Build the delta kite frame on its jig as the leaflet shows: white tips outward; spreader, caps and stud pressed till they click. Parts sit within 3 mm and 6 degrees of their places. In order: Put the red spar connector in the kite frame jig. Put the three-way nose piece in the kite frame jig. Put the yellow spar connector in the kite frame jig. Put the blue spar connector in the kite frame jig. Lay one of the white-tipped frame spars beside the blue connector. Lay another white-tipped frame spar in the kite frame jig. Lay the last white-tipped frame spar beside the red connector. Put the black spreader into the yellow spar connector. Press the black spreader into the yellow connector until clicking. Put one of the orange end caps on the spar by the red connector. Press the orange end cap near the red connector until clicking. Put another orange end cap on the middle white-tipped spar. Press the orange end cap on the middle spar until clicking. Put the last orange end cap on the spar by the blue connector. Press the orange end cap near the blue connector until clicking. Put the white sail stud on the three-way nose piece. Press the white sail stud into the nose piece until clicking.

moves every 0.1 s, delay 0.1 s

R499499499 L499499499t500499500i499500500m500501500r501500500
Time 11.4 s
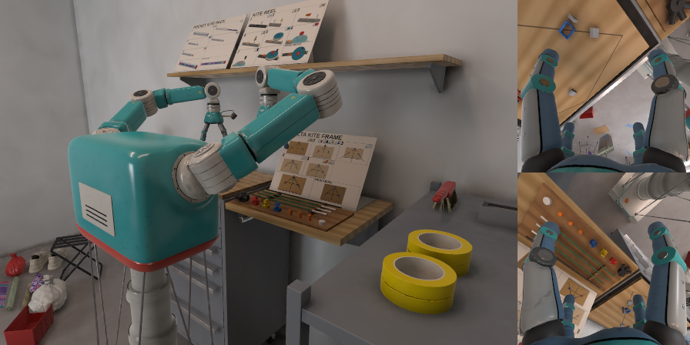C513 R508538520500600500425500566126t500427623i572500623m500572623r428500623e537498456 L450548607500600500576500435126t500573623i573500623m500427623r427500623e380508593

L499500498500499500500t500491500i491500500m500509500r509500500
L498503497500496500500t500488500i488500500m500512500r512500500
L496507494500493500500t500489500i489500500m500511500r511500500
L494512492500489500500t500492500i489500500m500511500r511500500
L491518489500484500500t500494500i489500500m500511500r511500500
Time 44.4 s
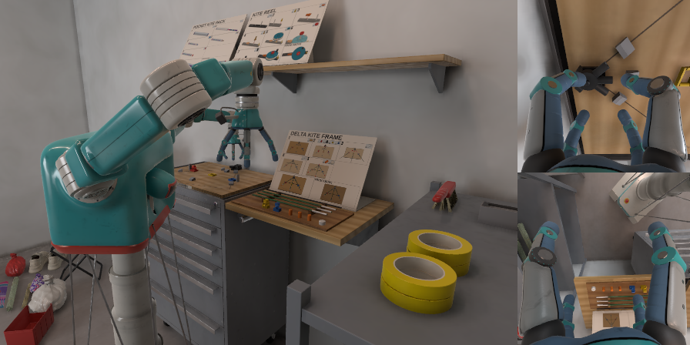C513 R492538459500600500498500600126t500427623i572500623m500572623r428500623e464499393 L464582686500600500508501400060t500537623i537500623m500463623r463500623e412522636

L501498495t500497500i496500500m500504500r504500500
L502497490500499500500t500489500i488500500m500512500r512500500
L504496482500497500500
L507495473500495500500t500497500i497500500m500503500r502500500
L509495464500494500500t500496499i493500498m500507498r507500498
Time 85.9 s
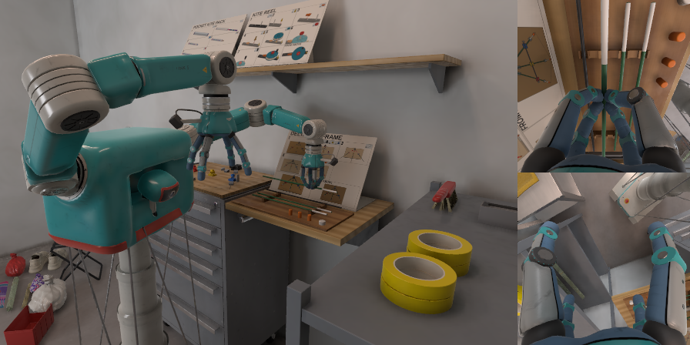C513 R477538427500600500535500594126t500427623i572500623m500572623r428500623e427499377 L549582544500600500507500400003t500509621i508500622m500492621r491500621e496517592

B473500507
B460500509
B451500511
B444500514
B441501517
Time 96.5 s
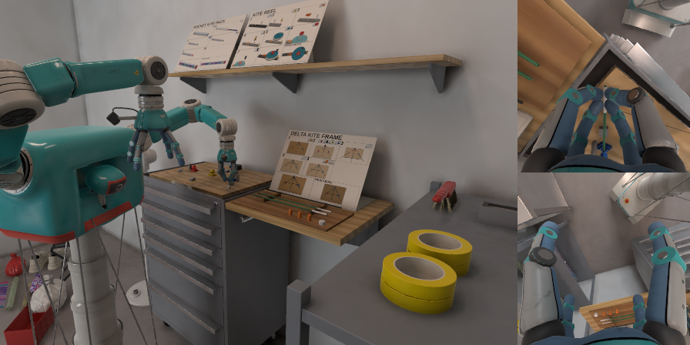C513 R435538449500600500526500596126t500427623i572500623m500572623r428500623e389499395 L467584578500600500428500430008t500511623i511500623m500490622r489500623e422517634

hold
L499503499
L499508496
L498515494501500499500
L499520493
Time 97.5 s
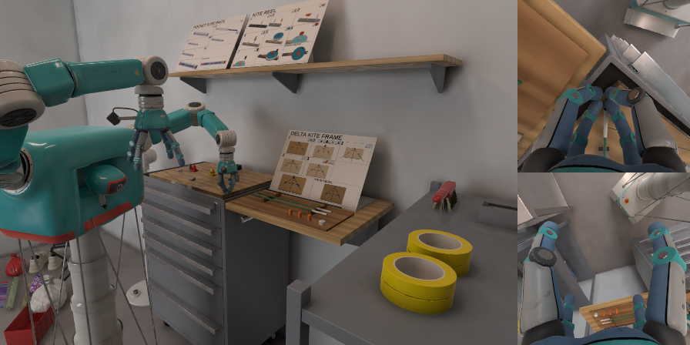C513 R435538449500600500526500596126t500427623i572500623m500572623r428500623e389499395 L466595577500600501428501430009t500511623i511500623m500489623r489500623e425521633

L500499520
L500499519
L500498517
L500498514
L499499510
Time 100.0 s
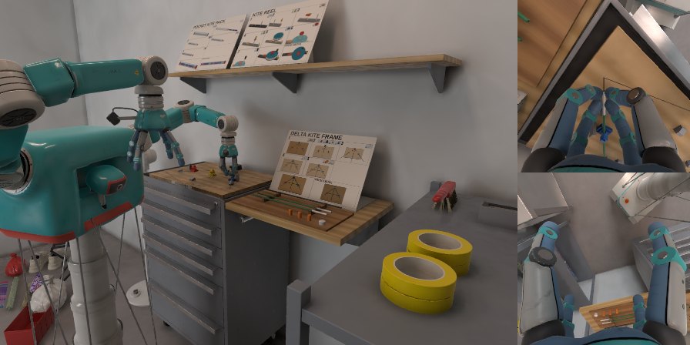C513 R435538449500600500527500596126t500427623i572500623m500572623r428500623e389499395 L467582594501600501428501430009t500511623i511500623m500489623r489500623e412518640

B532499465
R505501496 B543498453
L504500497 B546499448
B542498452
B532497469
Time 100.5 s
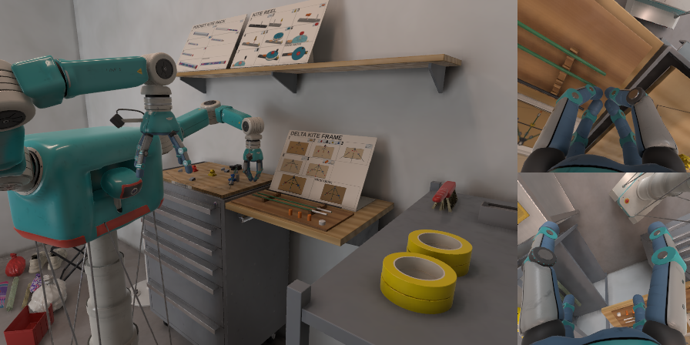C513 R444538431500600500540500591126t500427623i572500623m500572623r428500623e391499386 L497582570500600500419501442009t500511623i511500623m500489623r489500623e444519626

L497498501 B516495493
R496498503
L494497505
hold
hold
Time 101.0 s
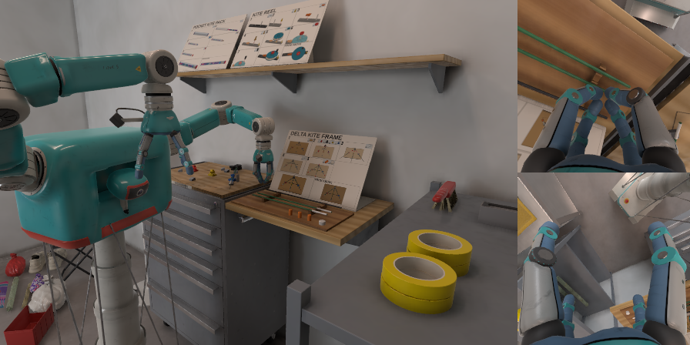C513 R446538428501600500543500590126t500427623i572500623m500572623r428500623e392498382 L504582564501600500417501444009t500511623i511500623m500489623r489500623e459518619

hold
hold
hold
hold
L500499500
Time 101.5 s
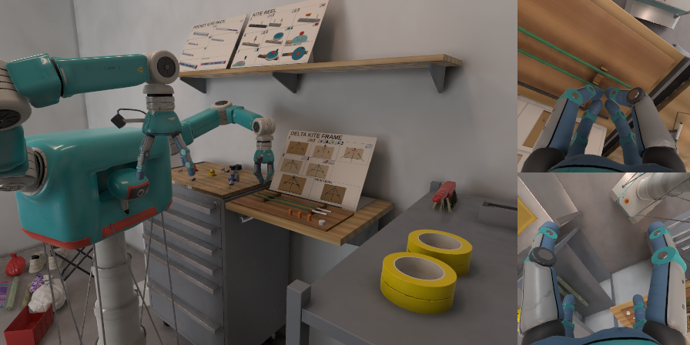C513 R447538427500600500543500590126t500427623i572500623m500572623r428500623e393499382 L505582563501600500417501444009t500511623i511500623m500489623r489500623e459519619

L500499500t500503500i503500500m500497500r497500500 B500500500
L501498499500498500500t500506500i506500500m500494500r494500500
L505498496500496500500
L510497493500492500500
L515496490500487500500
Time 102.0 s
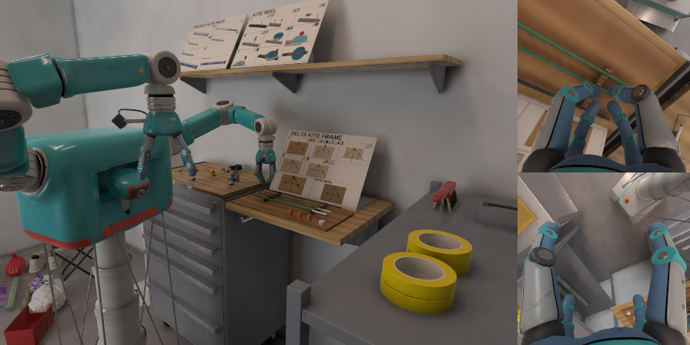C513 R448538427500600500543500590126t500427623i572500623m500572623r428500623e393499381 L507582562501600500419501441019t500517623i516500623m500484623r484500623e460519618

L521496486500483500500
L526496482500480500500
L531497479500476499500
L534499478500473499500
L535502477500472500500
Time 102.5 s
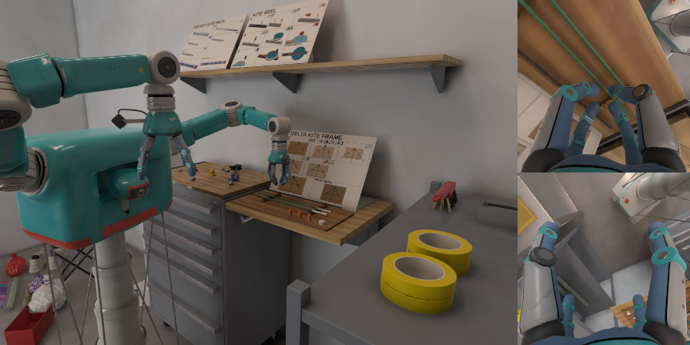C513 R447538427500600500543500590126t500427623i572500623m500572623r428500623e393499382 L521580553500600500447500415021t500517623i517500623m500483623r483500623e471519608

L534505477500472500500e522503466
L532506478500474499500
L529506481500477499500
L523507485500481499500
L518506488500485499500
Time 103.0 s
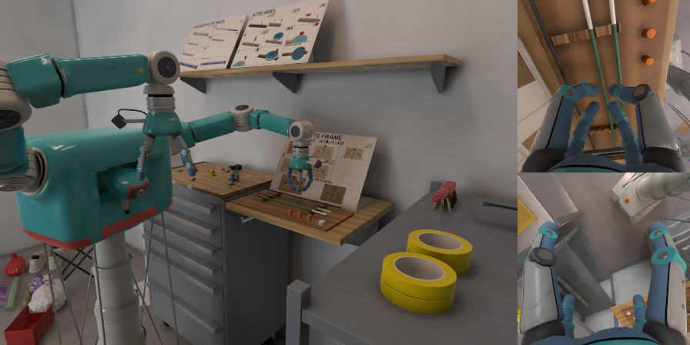C513 R447538427500600500543500590126t500427623i572500623m500572623r428500623e393499382 L539584541499600500493500400021t500517623i517500623m500483623r483500623e483522590

L512503492500490499500
L507501495500494499500
L503500498500497500500
L500499500500499500500
hold
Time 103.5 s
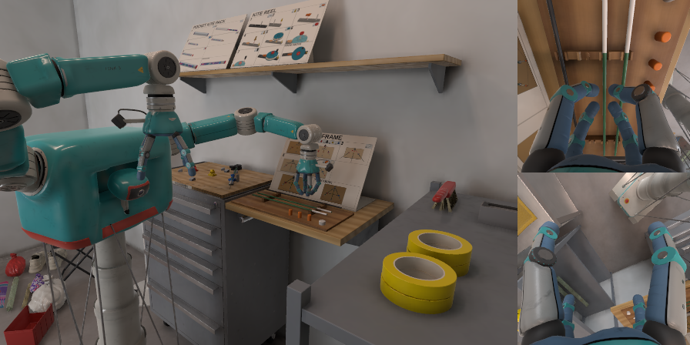C513 R447538427500600500543500590126t500427623i572500623m500572623r428500623e393499382 L544586538499600500508500400021t500517623i517500623m500483623r483500623e487525582

hold
L499502500
L499506500
L499513500
L499517500
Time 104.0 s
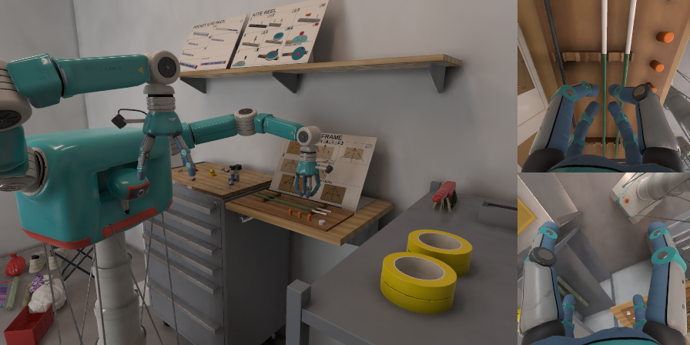C513 R448538427500600500543500590126t500427623i572500623m500572623r428500623e393499382 L544588538500600500507500400021t500517623i517500623m500483623r483500623e487526582

L499520500
L499518500
L499514501
L499508500
L499503500
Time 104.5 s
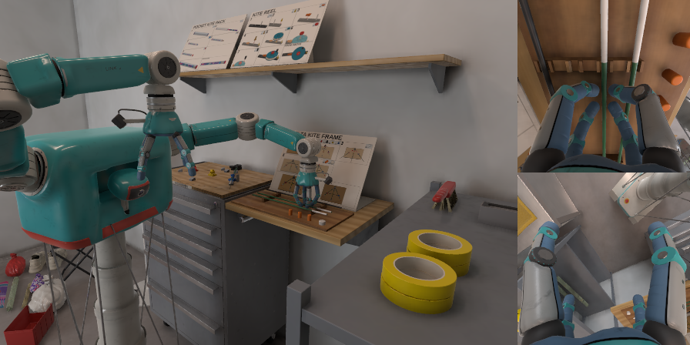C513 R448538427500600500543500590126t500427623i572500623m500572623r428500623e393499382 L544598538500600500507500400021t500517623i517500623m500483623r483500623e488530582

hold
hold
Lt500495500i495500500m500505500r505500500
hold
Lt500495500i495500500m500506500r506500500
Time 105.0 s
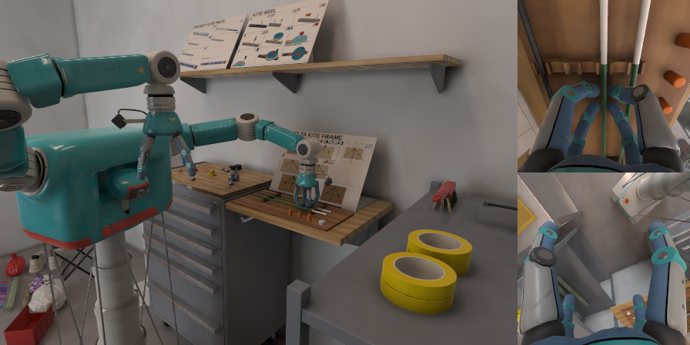C513 R448538427500600500543500590126t500427623i572500623m500572623r428500623e393499382 L544599538500600500507500400017t500515623i515500623m500485623r485500624e488531581

Lt500495500i494500500m500506500r506500500
Lt500495500i494500500m500506500r506500500
Lt500495500i494500500m500506500r506500500
Lt500495499i494500499m500507499r506500499
Lt500494499i494500499r506500499
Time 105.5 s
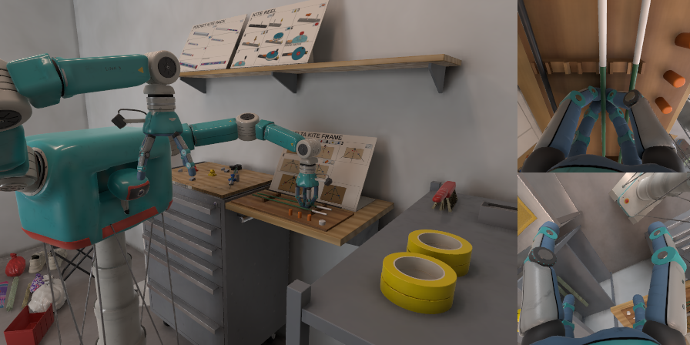C513 R448538427500600500543500590126t500427623i572500623m500572623r428500623e393499382 L544599538500600500507500400003t500508624i508500624m500492624r492500624e488531582

Lt500492496i487500493m500513493r513500493
Lt500479485i469500476m500531475r531500475
Lt500469472i459500455m500542454r542500454
Lt500468470i458500451m500543450r543500450
L499497500
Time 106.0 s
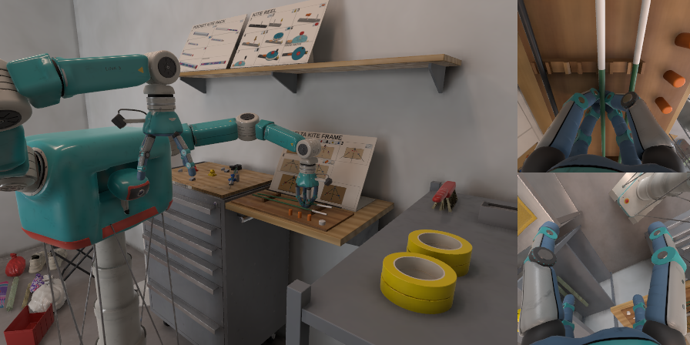C513 R448538427500600500543500590126t500427623i572500623m500572623r428500623e393499382 L544599538500600500507500400000t500504622i505500623m500495623r495500623e488531582

L499494500
L499492500m500541451
L499492501
L499493501
hold
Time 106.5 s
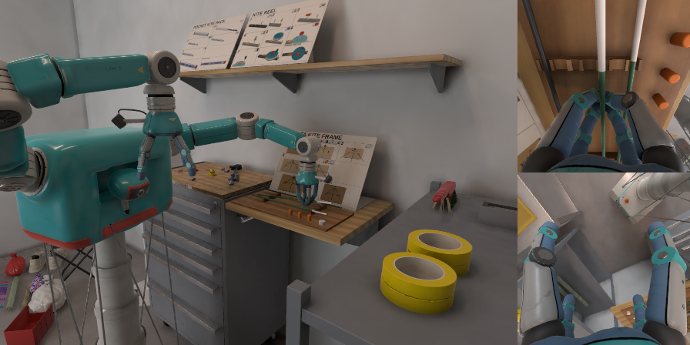C513 R447538427500600500543500590126t500427623i572500623m500572623r428500623e393499382 L544596538500600500507500400000t500504622i505500623m500495623r495500623e488530582

hold
hold
L499501500
L499504500
L499506500
L500505501t500470472i459500452m500541452r541500452
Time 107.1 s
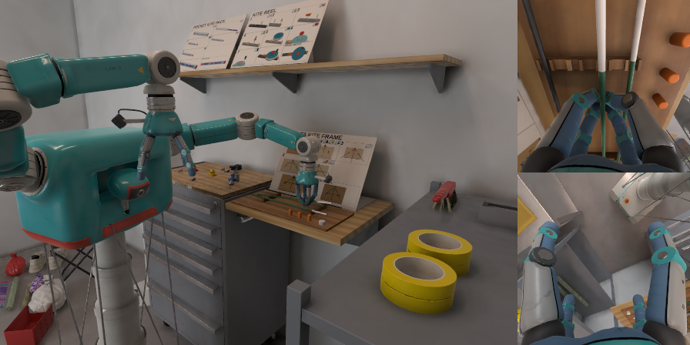C513 R447538427500600500543500590126t500427623i572500623m500572623r428500623e393499382 L544597538500600500507500400000t500504622i505500623m500495623r495500623e488530582

L499503501t500478481i467500467m500533467r534500467
Lt500497495i490500490m500510490r511500490
Lt500511500i509500499m500490499r491500499
Lt500512501i511500500m500488500r488500500
Lr490500501
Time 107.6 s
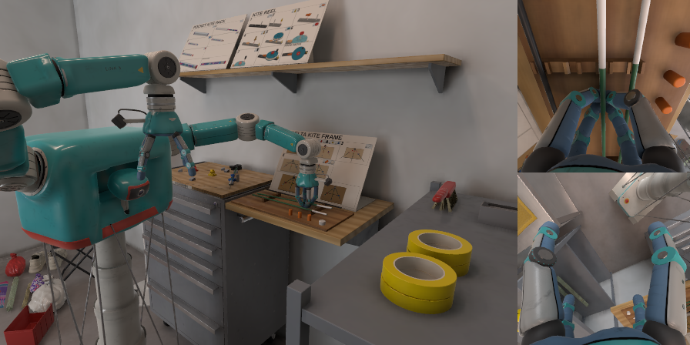C513 R447538427500600500543500590126t500427623i572500623m500572623r428500623e393499382 L544599538500600500507500400001t500508621i507500622m500493622r493500622e488531582

hold
Li503500501
hold
L500495500
L500491500
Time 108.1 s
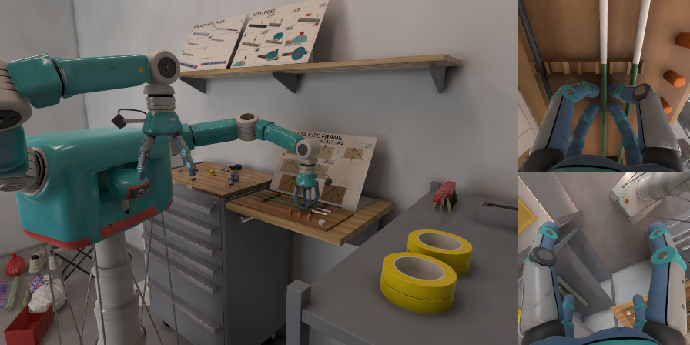C513 R448538427500600500543500590126t500427623i572500623m500572623r428500623e393499382 L544599538500600500507500400021t500517623i517500623m500483623r483500623e488531582

L499488500
L499485501
L499486501
L499490500
L499495500
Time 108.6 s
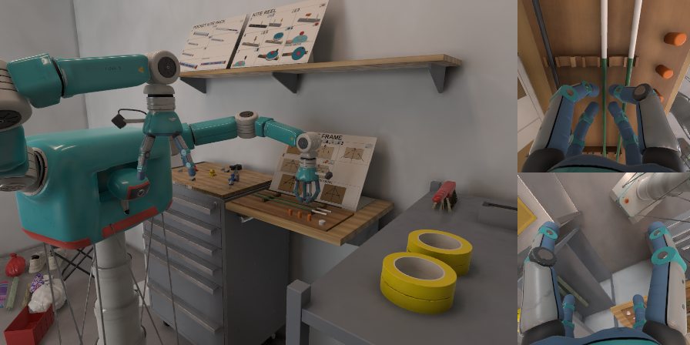C513 R447538427500600500543500590126t500427623i572500623m500572623r428500623e393499382 L544593538500600500507500400021t500517623i517500623m500483623r483500623e487528582

hold
hold
L499501501
L499504501
L499508500
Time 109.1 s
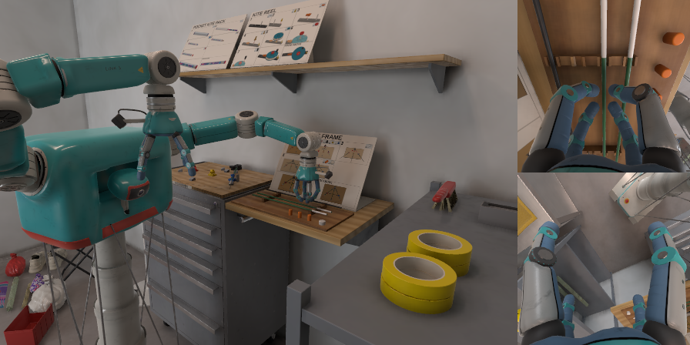C513 R447538427500600500543500590126t500427623i572500623m500572623r428500623e393499382 L544593538500600500507500400021t500517623i517500623m500483623r483500623e487528582

L499511500
L499509501
L499506500
L499502500
hold
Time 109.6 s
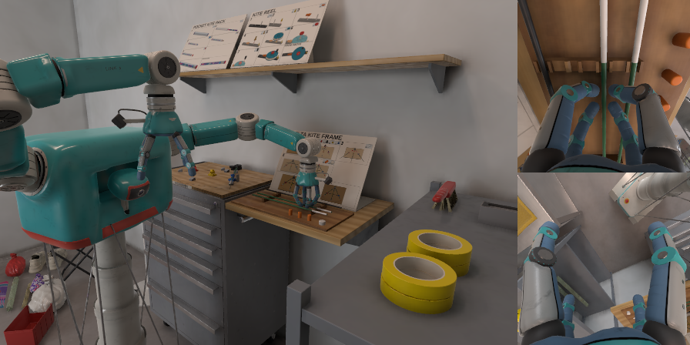C513 R447538427500600500543500590126t500427623i572500623m500572623r428500623e393499382 L544598538500600500507500400021t500517623i517500623m500482623r483500623e488530582

Lt500497500i496500500m500504500r504500500
Lt500496500i495500500r505500500
Lt500496500i495500500m500504500r505500500
Lt500496500i494500500m500505500r505500500
Lt500496500i494500500m500505500r505500500
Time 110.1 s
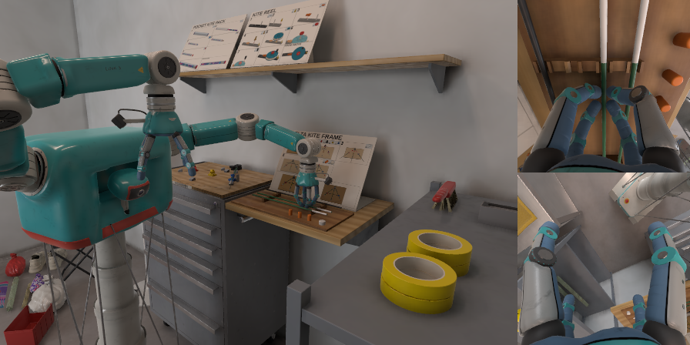C513 R447538427500600500543500590126t500427623i572500623m500572623r428500623e393499382 L544598538500600500507500400014t500513623i513500624m500486623r487500623e488531582

Lt500496500i499500499m500505500r501500499
Lt500495497i489500494m500509495r510500494
Lt500482488i471500479m500526481r528500480
Lt500472477i460500461m500537463r539500463
Lt500471474i460500456m500538459r540500458
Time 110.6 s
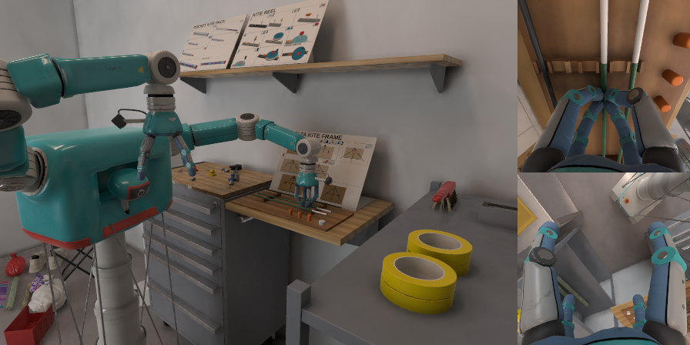C513 R447538427500600500543500590126t500427623i572500623m500572623r428500623e393499382 L544597538500600500507500400001t500507620i507500621m500493621r492500621e488530582

Lt500477480i464500463m500534465r536500464
L499497501i465500464
L499494501
L500492500
L500491500
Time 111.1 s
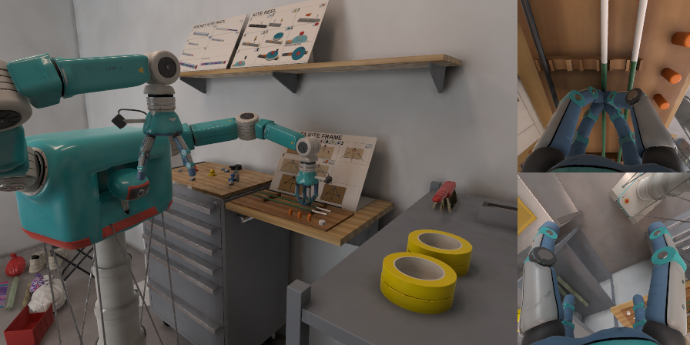C513 R448538427500600500543500590126t500427623i572500623m500572623r428500623e393499382 L544596538500600500507500400000t500507620i506500621m500493621r493500621e488530582

hold
hold
L499498500
hold
hold
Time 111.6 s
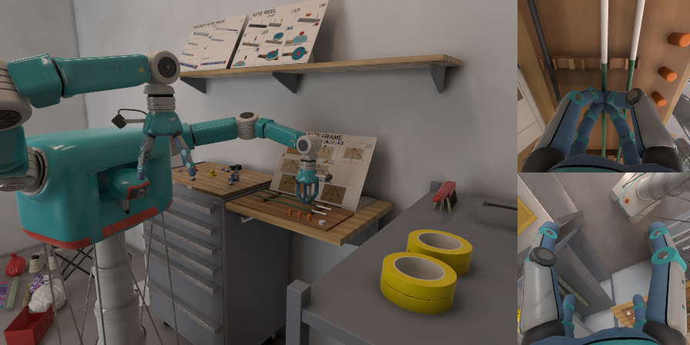C513 R448538427500600500543500590126t500427623i572500623m500572623r428500623e393499382 L544595538500600500507500400000t500507620i506500621m500493621r493500621e488529582

hold
L499495501e499496500
L499491501e498492500
L499485500e498492500
L499480500
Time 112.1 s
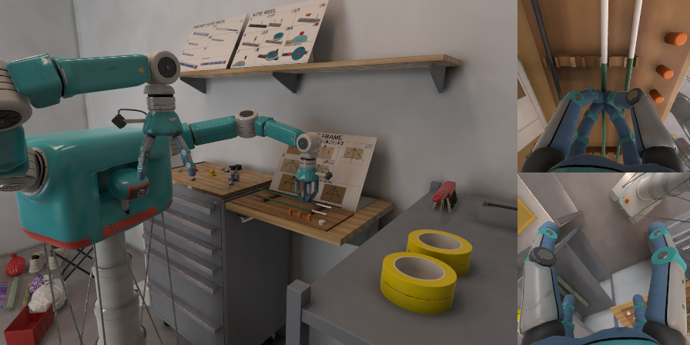C513 R448538427500600500543500590126t500427623i572500623m500572623r428500623e393499382 L544593538500600500507500400000t500507620i506500621m500493621r493500621e487528582

L499478501
L500478501
L499482500
L499488500
hold
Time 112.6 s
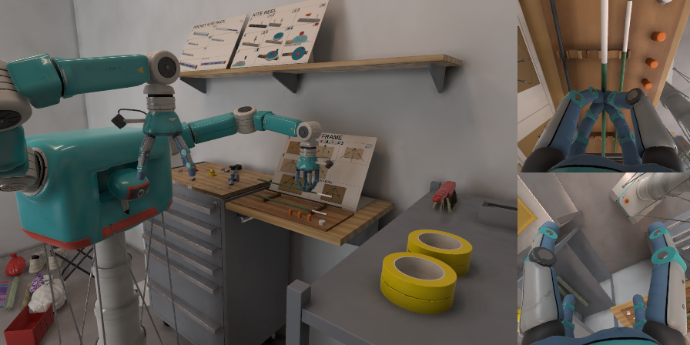C513 R447538427500600500543500590126t500427623i572500623m500572623r428500623e393499382 L544583538500600500507500400000t500507620i506500621m500493621r493500621e486524582

hold
hold
B498500500
B492500498
B484500496
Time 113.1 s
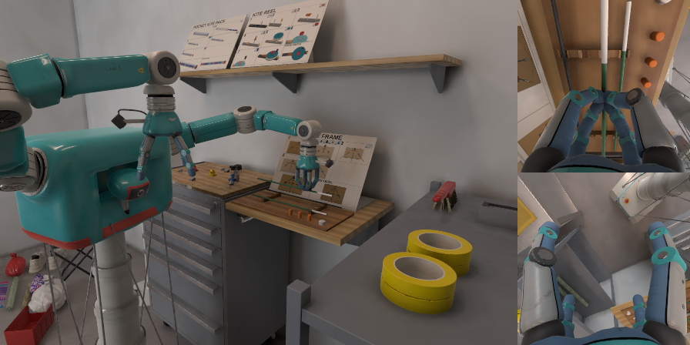C513 R447538427500600500543500590126t500427623i572500623m500572623r428500623e393499382 L543582538500600500507500400000t500507620i506500621m500493621r493500621e486523582

B476500494
L497496502499500499500 B468500492
L498497501 B460500490
B453500487
B447500486
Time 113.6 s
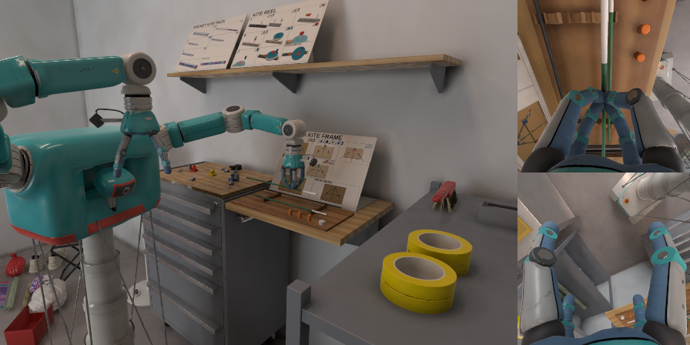C513 R430538434500600500545500589126t500427623i572500623m500572623r428500623e377499388 L529582543500600500505499400000t500507620i506500621m500493621r493500621e474523587

B442500485
B438500483
B434500481
B432500479
L499498500i465500465m499534464r535500465 B430500478
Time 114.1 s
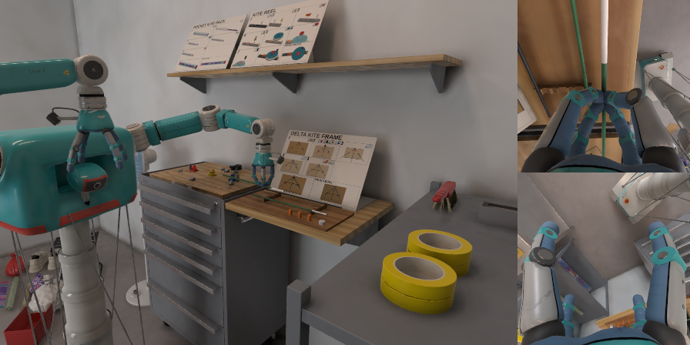C513 R398538447500600500548500588126t500427623i572500623m500572623r428500623e344499403 L500582552500600499502499400000t500507620i506500621m500493621r493500621e448523598

B430500477
B431500476
R499499500 B433501475
L499499500 B436501474
B441500476
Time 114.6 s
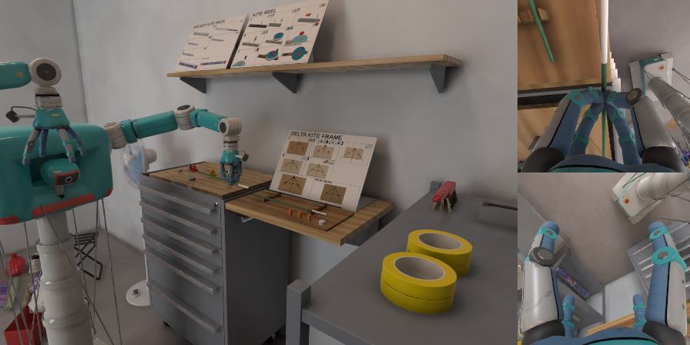C513 R362538463500600500553500585126t500427623i572500623m500572623r428500623e306499422 L469582563500600499497499400000t500507620i506500621m500493621r493500621e419523612

B446500476
B451501475
B458501476
B465500480
B473500481
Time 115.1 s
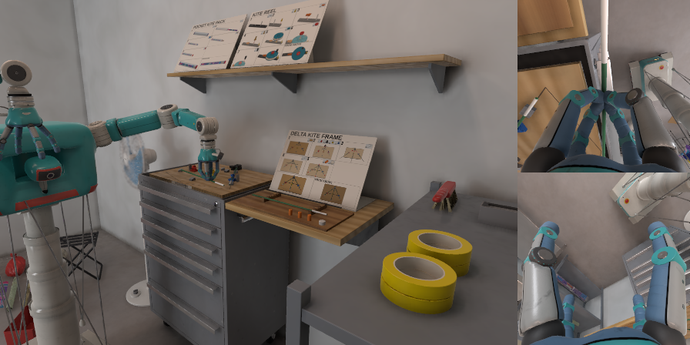C513 R336538476500600500555500583126t500427623i572500623m500572623r428500623e278499437 L447582572500600499493499400000t500507620i506500621m500493621r493500621e398523623

B481500481
R501499500 L500499500 B490500485
hold
hold
L500499501
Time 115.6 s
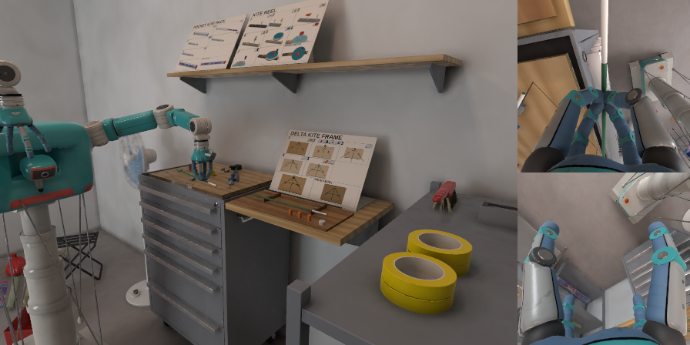C513 R329538478500600500558500581126t500427623i572500623m500572623r428500623e267499442 L442582570500600499490499400000t500507620i506500621m500493621r493500621e393523624

hold
Lm499535464
Lm499535464
Lm499535463
R499499500
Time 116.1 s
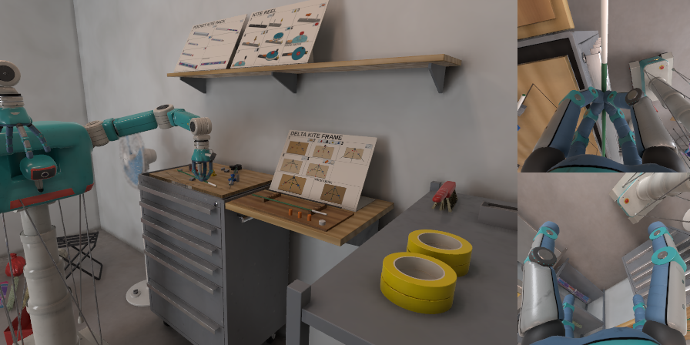C513 R328538478500600500558500581126t500427623i572500623m500572623r428500623e267499443 L442582570500600499490499401000t500507620i506500621m500493621r493500621e393523624

hold
hold
L496497503500502500500 B500500500
L493495505500505500500
L487492510500510500500
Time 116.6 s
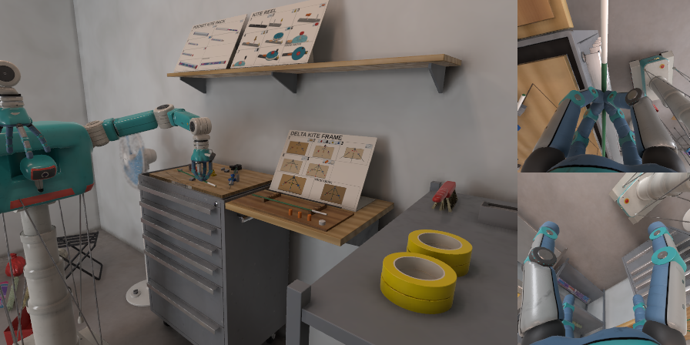C513 R328538478500600500558500581126t500427623i572500623m500572623r428500623e267499442 L441582571500600500488500401000t500507620i506500621m500493621r493500621e393523624

L481491514500514500500
L475489519500519500500
L470488522500523500500
L466489525500527500500t499477481i465500466m499535463
L463491528500529501500t499477481m499535463
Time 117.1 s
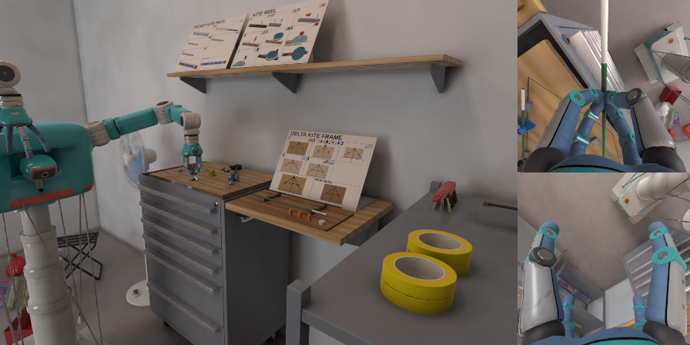C513 R328538478500600500558500581126t500427623i572500623m500572623r428500623e267499442 L429577580501600500455500411000t500507620i506500621m500493621r493500621e389519638

L462492529500530501500t499477481m499535463
L462494529500530501500t499477481m499535463
L462497528500529501500t499477481m499535463
L462499528500529501500t499477481m499535463
L464501526500528501500t499477481m499535463
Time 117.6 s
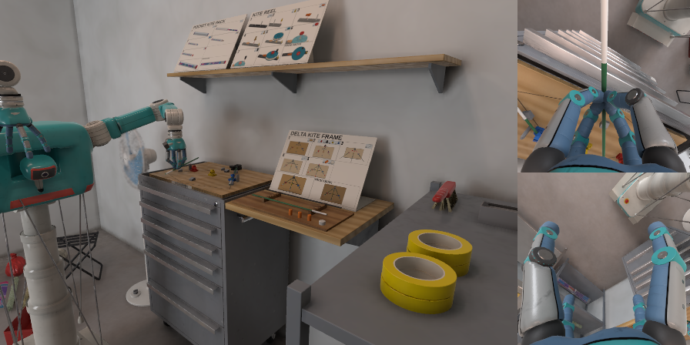C513 R328538478500600500558500581126t500427623i572500623m500572623r428500623e267499442 L408575595500600499414500449000t500507620i506500621m500493621r493500621e378518658

L468503523500525500500t499477481m499535463
L474504519501521500500t499477481m499535463
L480504516501516501500t499477481m499535462
L486503511500511501500t499477481m499535462
L491501507500507500500t499477481m499535462
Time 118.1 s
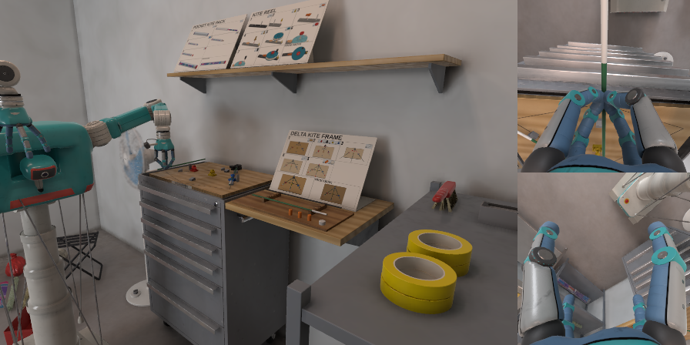C513 R328538478500600500558500581126t500427623i572500623m500572623r428500623e267499442 L394577606500600500401500487000t500507620i506500621m500493621r493500621e366518671

L495500503500503500500t499477481m499535462
L498499501t499477481m499535462
Lt499477481m498535462
Lt499477481m498535462
L500499500t499477481m498535462
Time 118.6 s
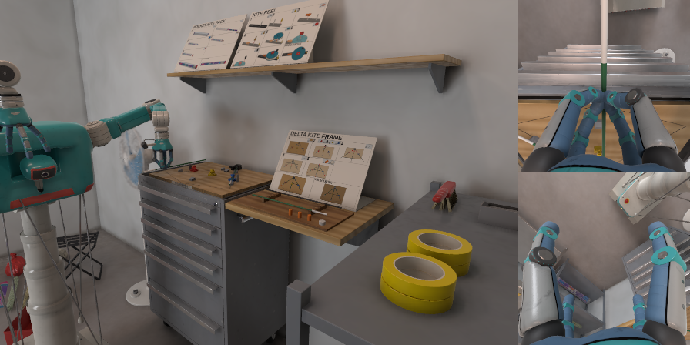C513 R328538478500600500558500581126t500427623i572500623m500572623r428500623e267499442 L392578607500600500400500491000t500507620i506500621m500493621r493500621e364518673

L500502499t499477481m498535462
L501506499499500501500t499477481m498535462
L502512498498500502500t499477481m498535462
L503517496497500503500t499477481m498535462
L503521496497501502500t499477481m498535462
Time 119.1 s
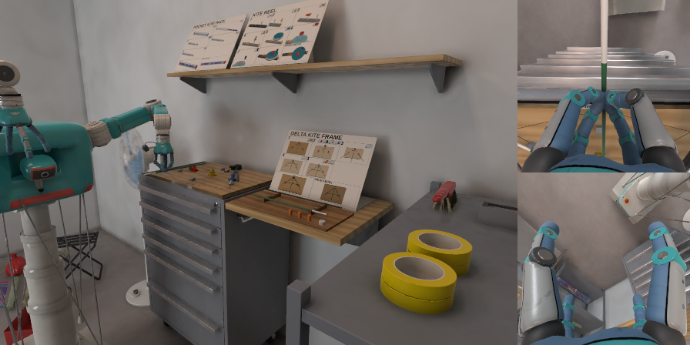C513 R328538478500600500558500581126t500427623i572500623m500572623r428500623e267499442 L393582606498600498400498491000t500507620i506500621m500493621r493500621e365518673

L502523498497501502500t499477481m498535462
L501521499t499477481m498535462
L500517500t499477481m498535462
L499512500t499477481m498535462
L499508500t499477481m498535462
